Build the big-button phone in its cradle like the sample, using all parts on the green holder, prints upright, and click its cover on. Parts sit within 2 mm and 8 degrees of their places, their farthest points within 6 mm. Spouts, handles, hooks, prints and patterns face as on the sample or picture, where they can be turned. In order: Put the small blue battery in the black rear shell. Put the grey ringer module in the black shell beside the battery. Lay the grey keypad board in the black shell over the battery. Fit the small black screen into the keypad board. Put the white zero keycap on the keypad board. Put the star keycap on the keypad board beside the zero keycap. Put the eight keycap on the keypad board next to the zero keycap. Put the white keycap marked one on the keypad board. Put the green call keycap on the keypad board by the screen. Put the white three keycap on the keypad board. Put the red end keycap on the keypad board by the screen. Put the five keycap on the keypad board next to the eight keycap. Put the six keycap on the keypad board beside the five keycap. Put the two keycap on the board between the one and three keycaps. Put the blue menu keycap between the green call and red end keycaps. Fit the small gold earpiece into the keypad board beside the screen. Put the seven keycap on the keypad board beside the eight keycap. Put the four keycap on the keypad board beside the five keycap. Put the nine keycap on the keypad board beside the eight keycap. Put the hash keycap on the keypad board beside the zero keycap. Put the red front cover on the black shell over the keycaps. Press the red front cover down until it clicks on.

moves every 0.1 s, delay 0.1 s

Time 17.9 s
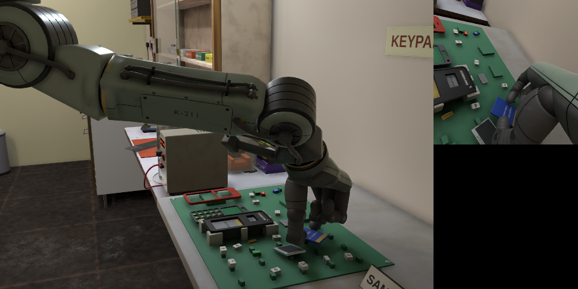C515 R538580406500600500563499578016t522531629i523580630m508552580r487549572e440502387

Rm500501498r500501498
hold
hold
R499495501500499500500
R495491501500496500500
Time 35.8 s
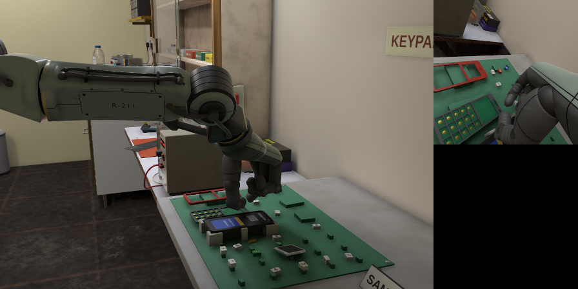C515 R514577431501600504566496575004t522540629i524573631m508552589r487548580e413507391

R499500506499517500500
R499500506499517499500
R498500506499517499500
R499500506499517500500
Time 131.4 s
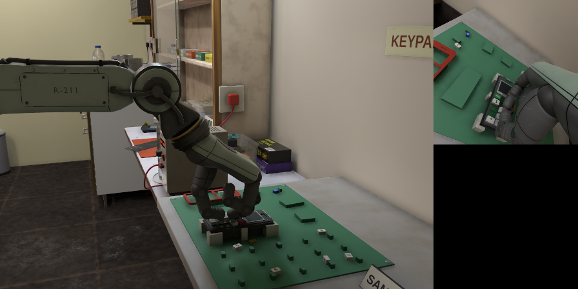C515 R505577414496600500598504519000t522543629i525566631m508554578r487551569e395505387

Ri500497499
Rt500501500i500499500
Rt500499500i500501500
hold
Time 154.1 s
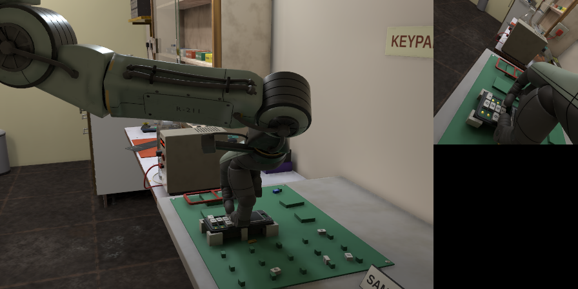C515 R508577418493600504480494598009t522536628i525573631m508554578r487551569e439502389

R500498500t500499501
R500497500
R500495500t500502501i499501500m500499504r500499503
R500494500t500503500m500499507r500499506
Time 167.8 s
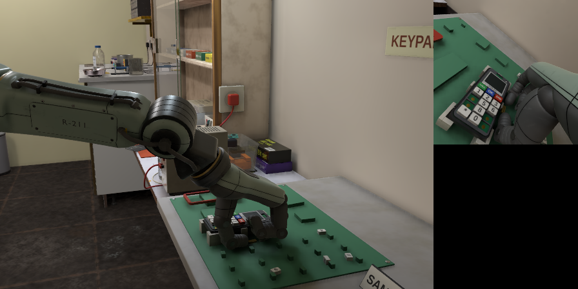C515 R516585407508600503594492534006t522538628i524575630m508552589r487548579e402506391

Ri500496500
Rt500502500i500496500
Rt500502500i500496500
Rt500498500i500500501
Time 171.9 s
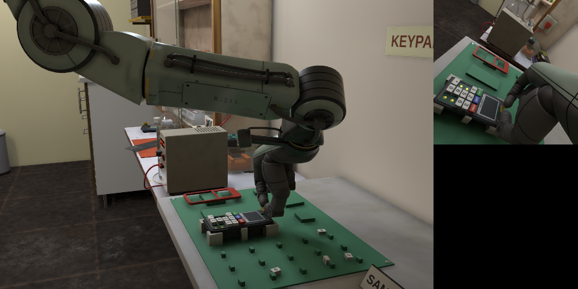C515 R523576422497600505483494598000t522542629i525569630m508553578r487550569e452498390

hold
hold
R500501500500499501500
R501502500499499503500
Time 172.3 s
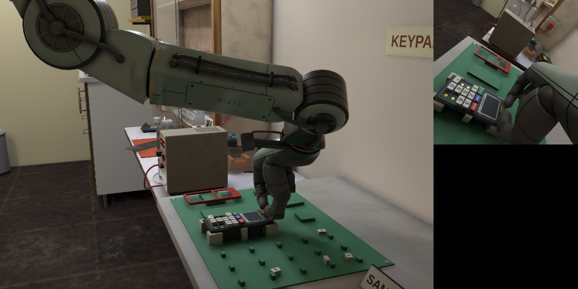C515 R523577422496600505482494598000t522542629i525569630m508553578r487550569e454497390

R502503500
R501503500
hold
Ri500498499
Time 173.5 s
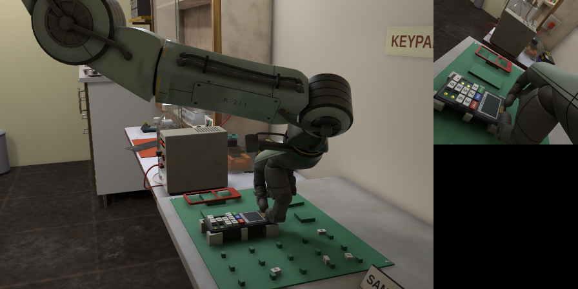C515 R523578422494600504481495598005t522539628i524572631m508553578r487550569e457495391

hold
hold
R500499499
R500497499
R500495500t500501500i499501500m500500501r500500501
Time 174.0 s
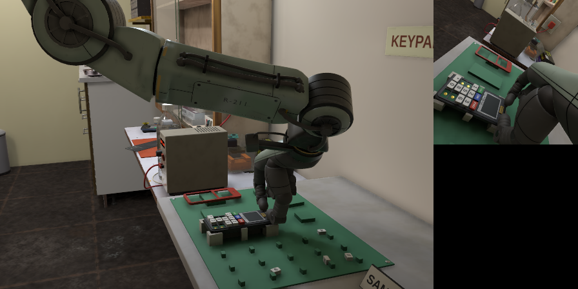C515 R523578422494600504481495598009t522535629i524574631m508553578r487550569e456495391

R500494500t500502500m500499506r500499505
Rt500503500m500500507r500499507
Rm500500507r500499507
Rm500500505r500499505
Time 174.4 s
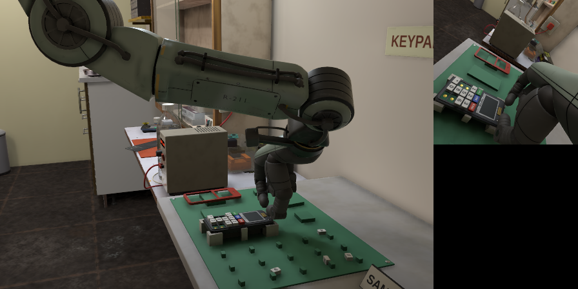C515 R523576422494600504481495598008t522537629i524575631m508552583r487549574e456496391

hold
Rm500500502r500500502
R503499496500504500500m500500502
R505499492500508500500
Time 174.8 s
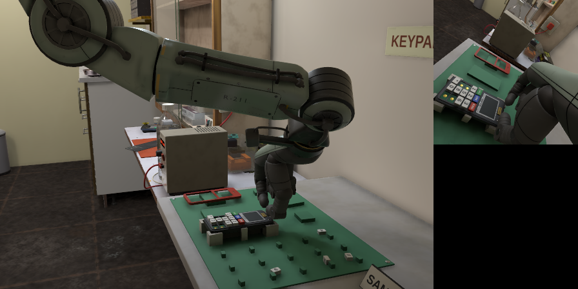C515 R523576422493600504481495598007t522538629i524575631m508552588r487548579e456496391

R507500488500513499500
R509500485499517499500
R510500483499518499500
R510500483499518499500
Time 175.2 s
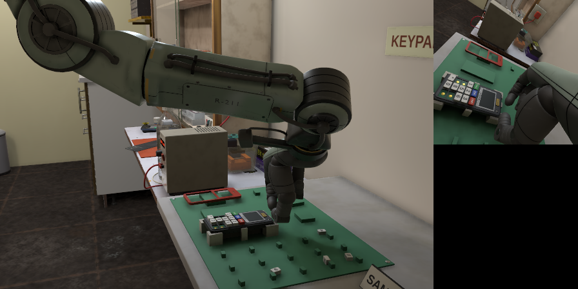C515 R526576417495600505500495600006t522538629i524575631m508552590r487549580e452498388

R510500483499518499500
R510500483499518499500
R510500483498518499500
R510501483498518499500
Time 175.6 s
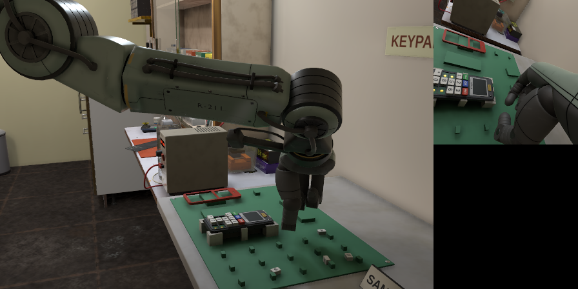C515 R531576410497600505527496596006t522538629i524575631m508552590r487549580e447500386

R511500483499518499500
R510500483499518499500
R510500483498519499500
R510500483498518499500
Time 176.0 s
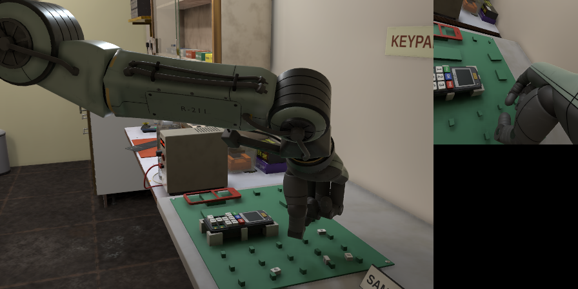C515 R536576402499600504553498585006t522538629i524575631m508552590r487549580e442501385

R510500484498518500500
R510500484499518500500
R510500484499518500500
R510501484498517500500
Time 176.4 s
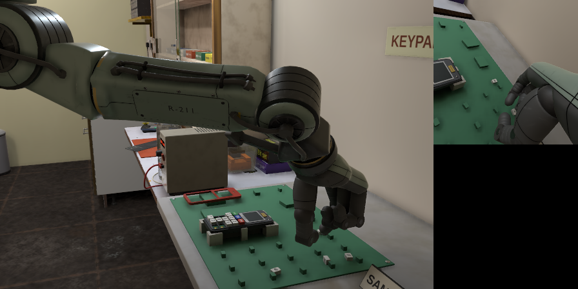C515 R540576395499600502574499567006t522538629i524575631m508552590r487549580e439502385

R508504487498513499500
R504506492499509499500
R501505497
hold
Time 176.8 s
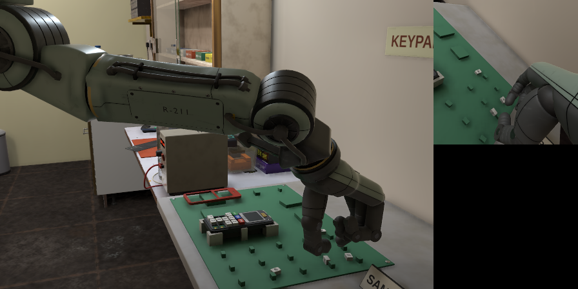C515 R544577389500600501587500550006t522538629i524575631m508552590r487549580e438503385

R501500500
hold
R500500501
R498501503
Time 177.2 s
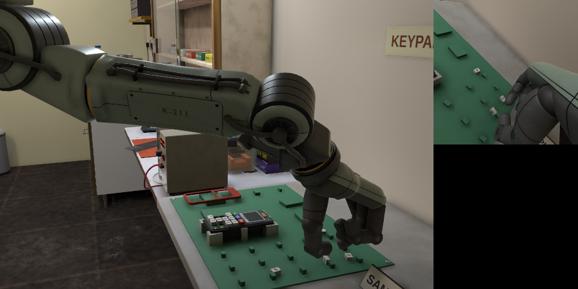C515 R544578389500600500587500550006t522538629i524575631m508552590r487549580e438503385

R496503506
R496508506500501500500
R497511505
R499511503
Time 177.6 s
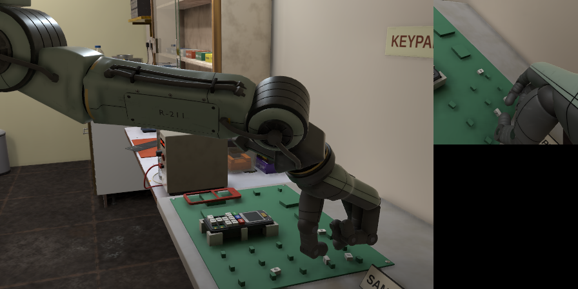C515 R543580391500600500587500549006t522538629i524575631m508552590r487549580e436503386

R500509501
hold
hold
hold
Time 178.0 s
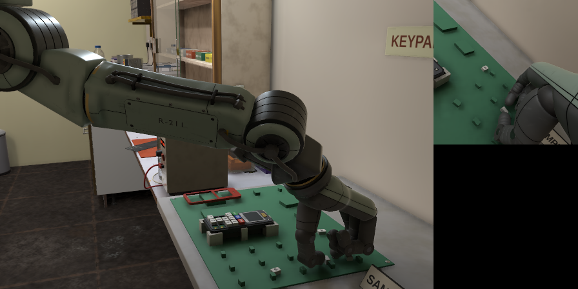C515 R543583391500600500587500549006t522538629i524575631m508552590r487549580e437503386

Rt500503500i501496500
Rt500504500i501495500
Rt500504500i501495500
Rt500504500i500495500
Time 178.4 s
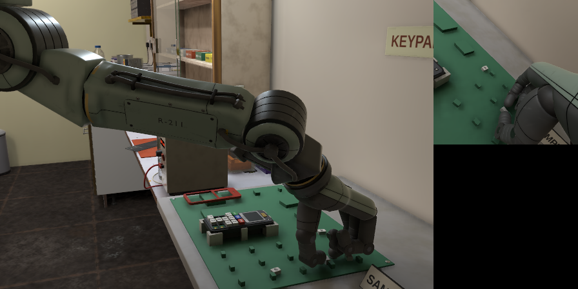C515 R543583391500600500587500549001t522541629i524571631m508552590r487549580e437503386

Ri500495500
Rt500503500i500495500
Rt500504500i501495500
Rt500500499i500499499
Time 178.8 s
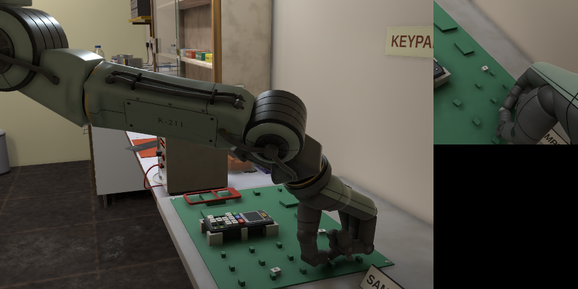C515 R543583391500600500587500549000t522544629i525565631m508552590r487549580e437503386

R500501500t501502498i501497498m500500499r500500499
Rt501504497i501496497m500499496r500500496
R500500500i501497498
R500498500i500496498m500500496r500500496
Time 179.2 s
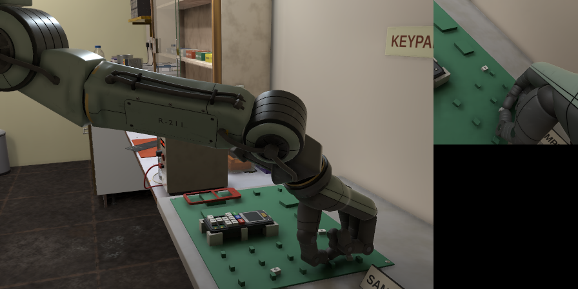C515 R543583391500600500587500549000t523544629i525565631m508552587r487549577e437503386

R500496500t500504498m500500496r500500497
R500495500m500500496r500500497
R500495500m500500496r500500497
R500495500t500502499i500498499m500501497r500501498
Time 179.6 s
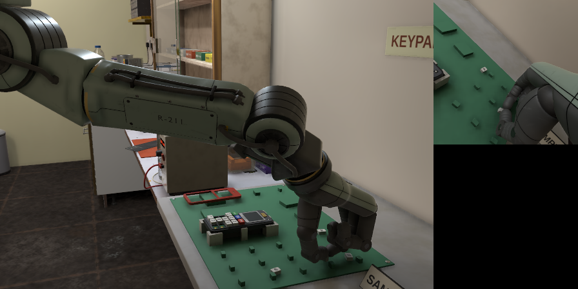C515 R543582391500600500587500549000t522544629i525565631m508552582r487549573e436503386

R500496500m500501499
Rm500501501r500501501
hold
hold
R499500501500495500500
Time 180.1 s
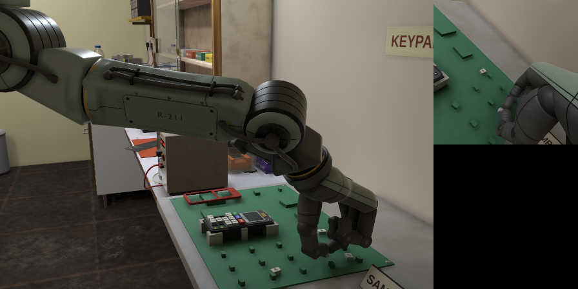C515 R543580391500600500587500549000t522544629i525565631m508553581r487550572e436503386

R498500503500489500500
R497500503501485500500
R496500504501483501500
R496500504501482501500
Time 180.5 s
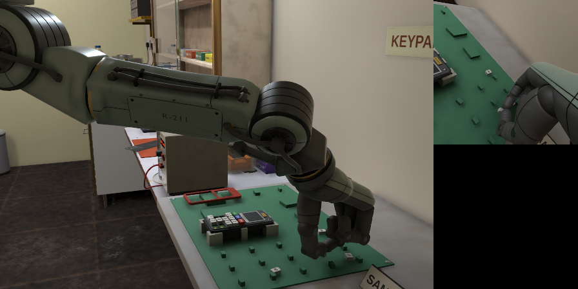C515 R542580392500600501579499561000t522544629i525565631m508553581r487550573e439502385

R497499503501481500500
R496500504501482501500
R496500504501482501500
R496500504500482501500
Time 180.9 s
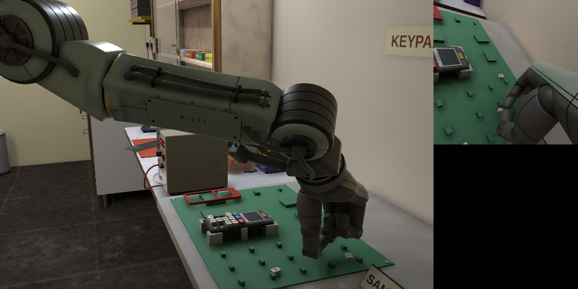C515 R540580394499600501560499580000t522544629i525565631m508553581r487550573e445500383

R496500504500482501500
R497499504501482501500
R497499504501482501500
R496500504501482501500m500500501
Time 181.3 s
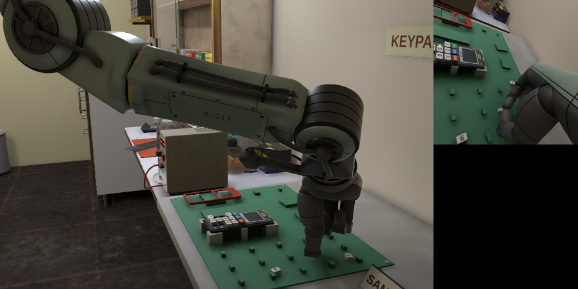C515 R538580396498600502535499594000t522544629i525565631m508553581r487550573e454496381

R496500504500482501500
R496500504500482501500
R496500504500482501500
R496500504500482501500
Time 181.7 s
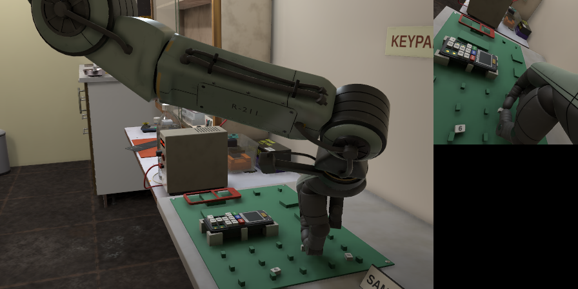C515 R536580398497600501508499600000t522544629i525565631m508553582r487550573e463491381

R497500504500483501500
R498503504500487501500t500503499i501497498
R498505502500492501500i501496498m500500499r500500499
R499504501500496501500t500502499i500497498
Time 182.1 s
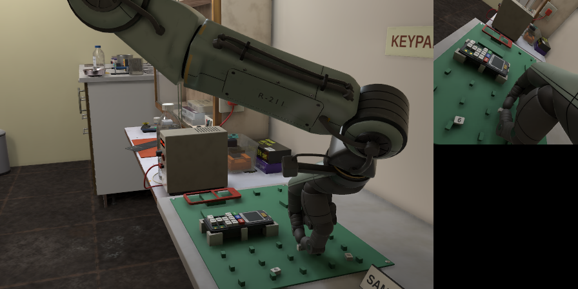C515 R535581399496600501483499599000t522544629i525565631m508553582r487550573e472485381

hold
Rr500500501
Rm500500501
hold
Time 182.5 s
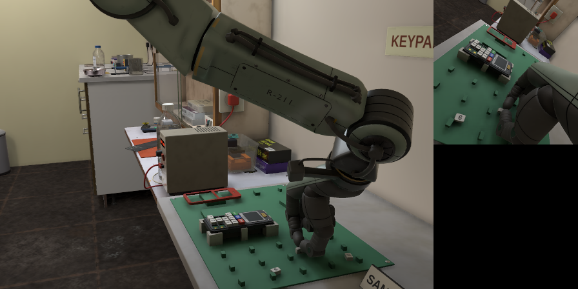C515 R535582400495600500480499598000t522544629i525564630m508553581r487550572e476482381

R500500500499500499500
R501501500497499499500
R500502501
R500502501
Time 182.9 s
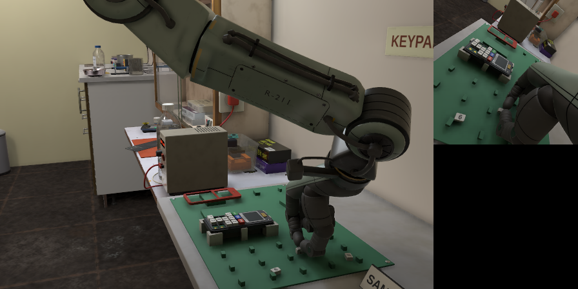C515 R535582399496600498479501598000t522544629i525564630m508553582r487550573e475483382

hold
Ri500498499
Rt500501500i500499500
Rt500499500i500501500
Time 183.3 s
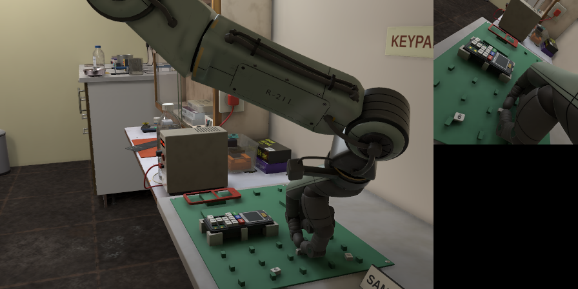C515 R535583400496600498479501598000t522544629i525564630m508553582r487550573e475483382

hold
Rt500498500i500502500
Rt500496500i499506500m500500503r500499503
Rt500495500i499507500r500499505
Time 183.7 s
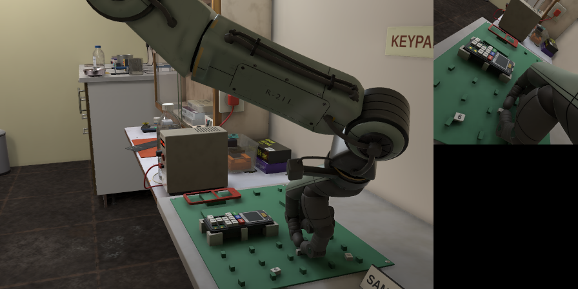C515 R535583400496600498479501598000t522543629i525566631m508553582r487550573e475483382

Rt500497500r500499505
Rm499500503
Rt500501500i500501500r500499502
Rm500500503
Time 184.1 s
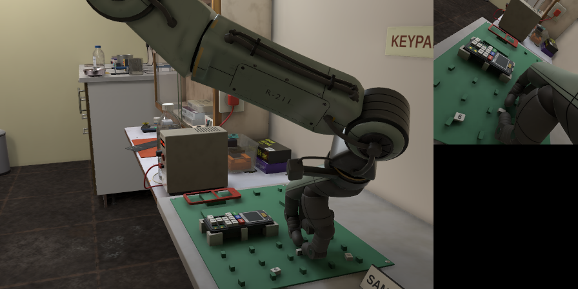C515 R535583400496600498479501598005t522539629i524572631m508553586r487549578e475483382

R500499500m500500502r500500501
R500497500m500500502
R500495500
R500494500
